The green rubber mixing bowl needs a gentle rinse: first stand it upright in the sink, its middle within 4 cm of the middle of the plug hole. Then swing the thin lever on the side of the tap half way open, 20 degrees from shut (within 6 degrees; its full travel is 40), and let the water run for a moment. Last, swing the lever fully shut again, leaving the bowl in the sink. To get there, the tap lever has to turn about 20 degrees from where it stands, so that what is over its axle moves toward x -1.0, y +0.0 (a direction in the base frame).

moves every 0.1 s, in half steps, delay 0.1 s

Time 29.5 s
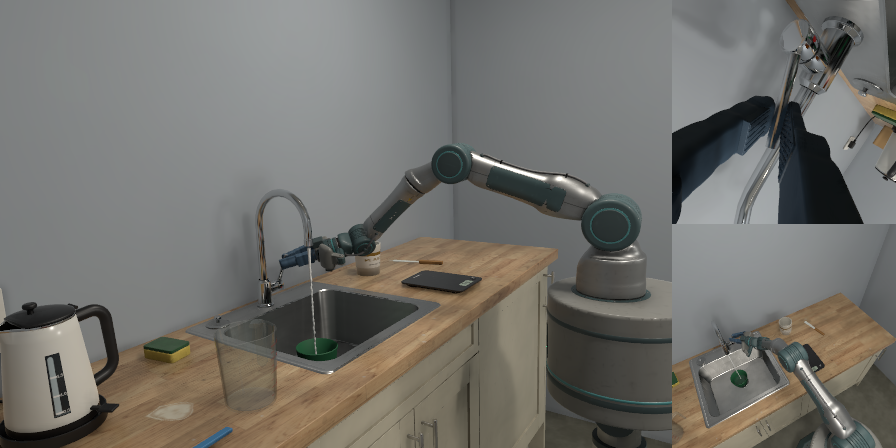C510 R453600652403523496509522403011e582528615

hold
hold
hold
hold
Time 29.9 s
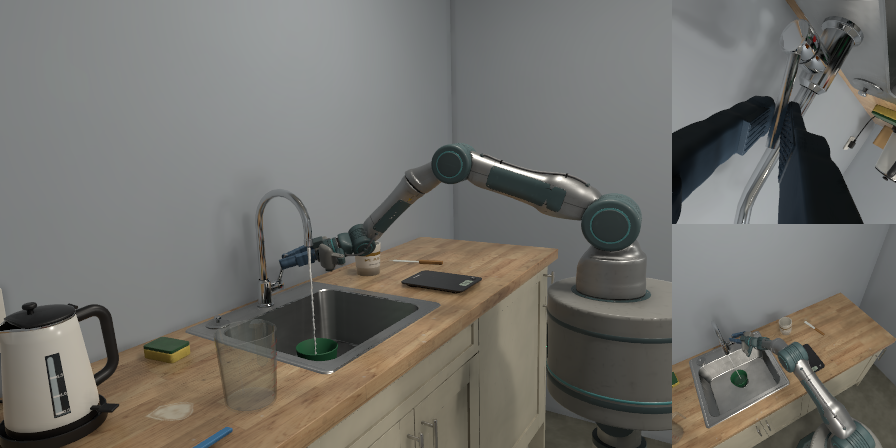C510 R453600652403523496509522403011e582528615

hold
R500490500501500496500
R497490503498500490500
R492490506493502485500
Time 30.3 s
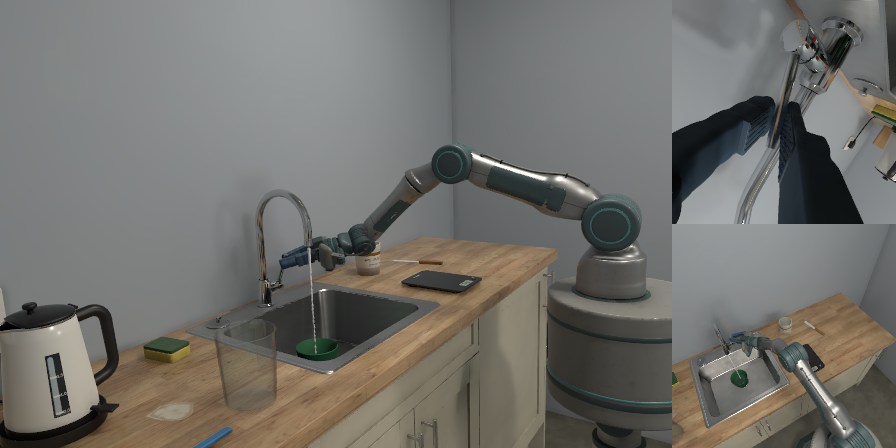C510 R453600652403524496509521403011e582528615

R490490507491502483500
R489490509490502482500
R487492510488502483500
R487492510488502483500
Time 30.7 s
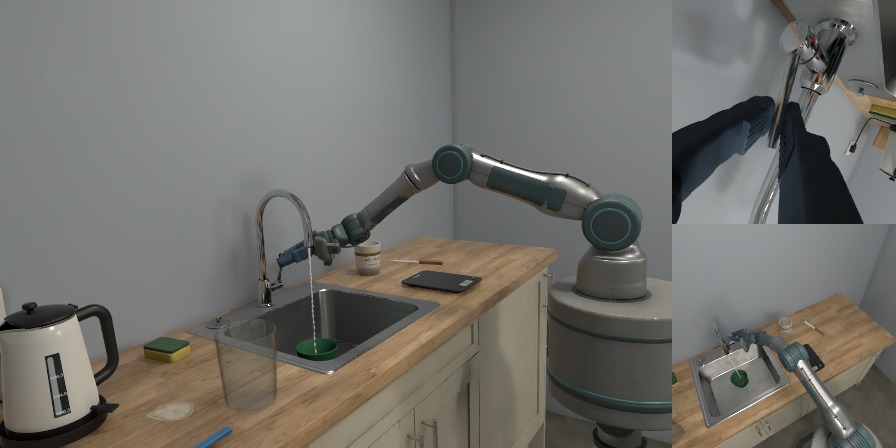C510 R451600654407536493512511401011e582529615

R489494509490502485500
R490494507491502489500
R492496506494502492500
R493496504496502496500
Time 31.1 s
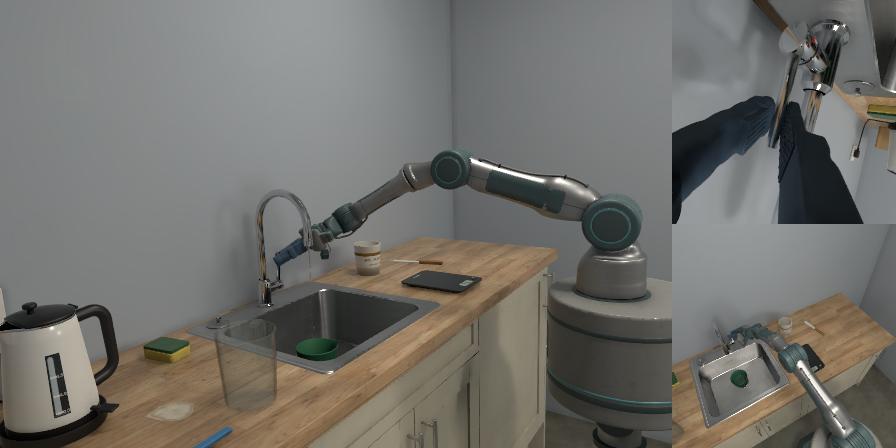C510 R449600656413547489512500401011e581533616

R494496503497500497500
hold
hold
R499496501
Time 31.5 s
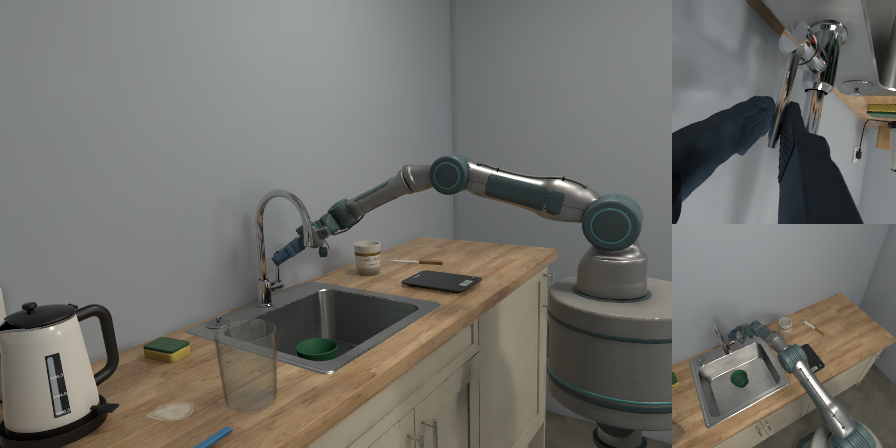C510 R448600656415551487512496401011e580536617

hold
R499496501501502501519
hold
hold
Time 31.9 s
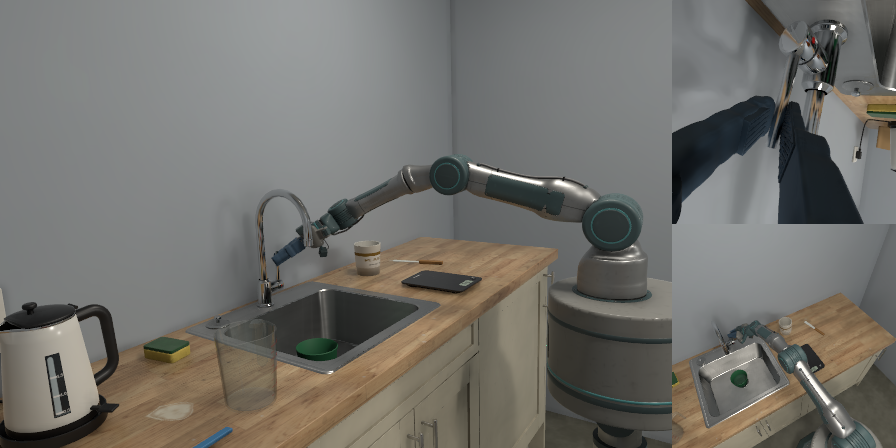C510 R448600656415551487512495401011e580536617

R503504500501500501500
R508504500
R524494495503500506500
R545482494506500508520
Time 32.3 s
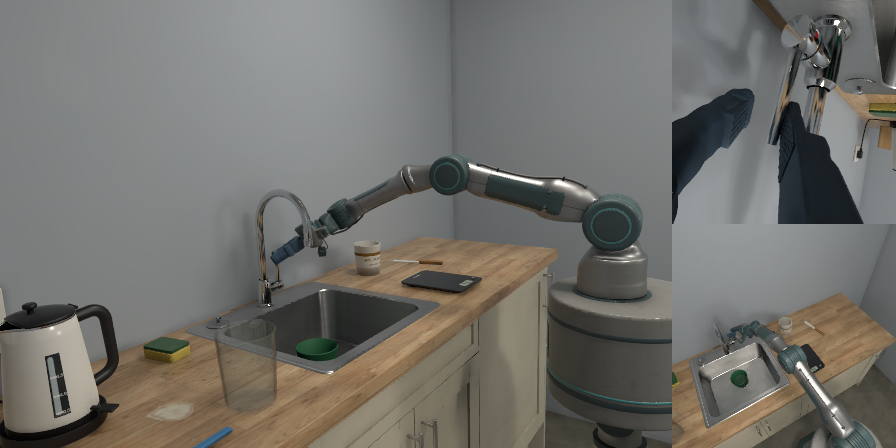C510 R447599656414550488512496401030e580536617

R571464496506500506500
R589454503
R596450507
R593452507
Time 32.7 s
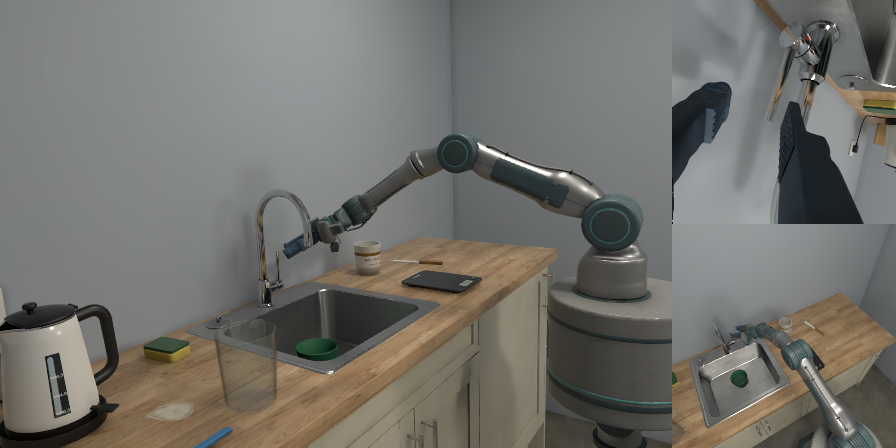C510 R460593656412547490511500401050e587519616

R576460507
R558470503
R533484501
hold
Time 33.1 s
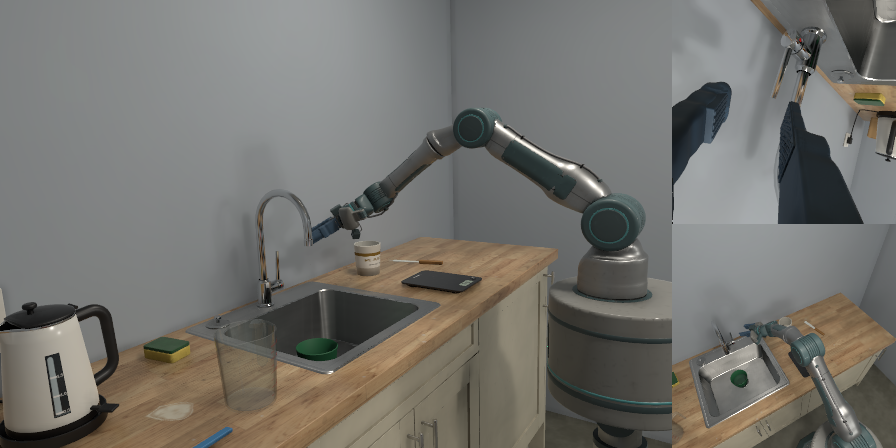C510 R476585658412547490511500401050e597505615

hold
hold
hold
hold
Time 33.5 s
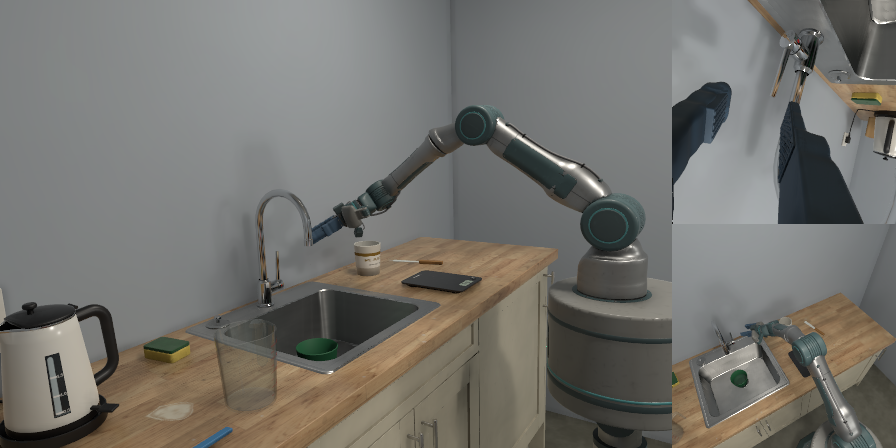C510 R477584658412547490512500401050e598504615

R504498501
R506498503
hold
hold
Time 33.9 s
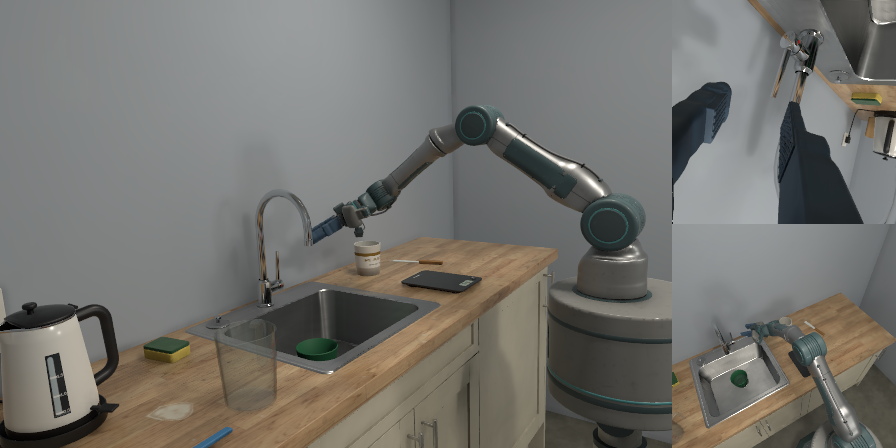C510 R477584658412547489512500401050e598504616

hold
hold
hold
hold
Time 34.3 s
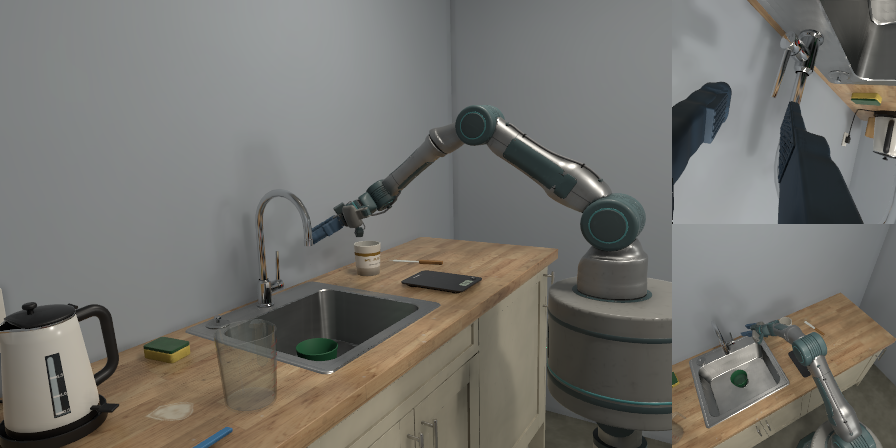C510 R477584658412547489512500401050e598504616

hold
hold
hold
hold
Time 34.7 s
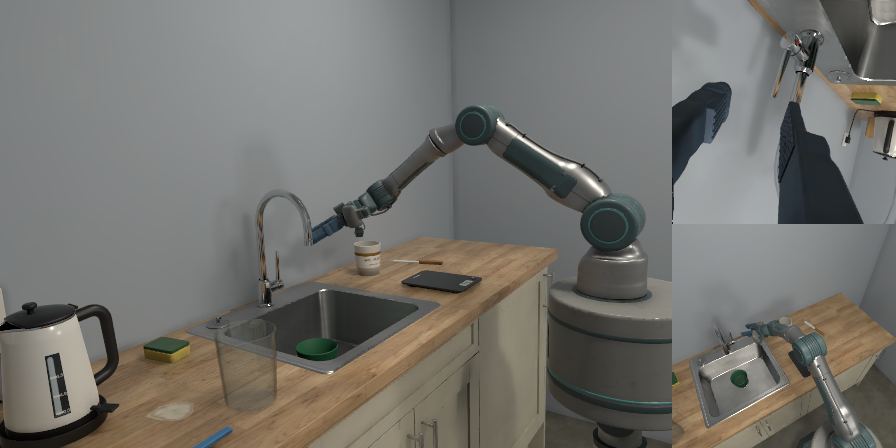C510 R477584658412547489512500401050e598504616

hold
hold
hold
hold
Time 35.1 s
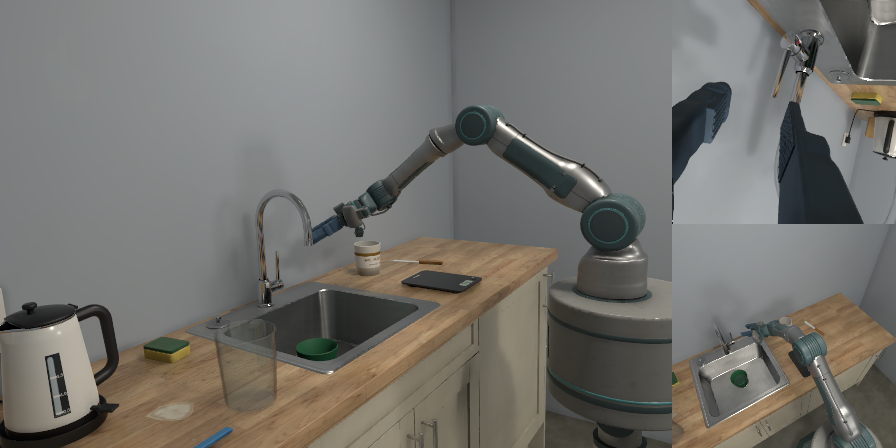C510 R477584658412547489512500401050e598504616

hold
hold
hold
hold
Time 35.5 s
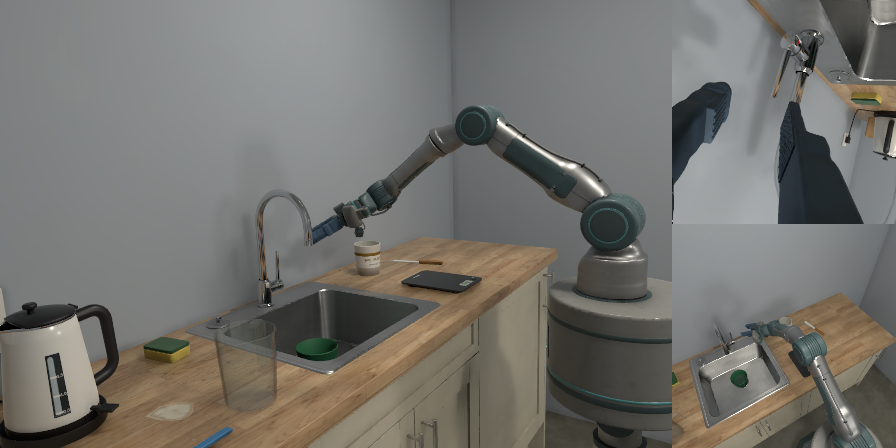C510 R477584658412547489512500401050e598504616

done
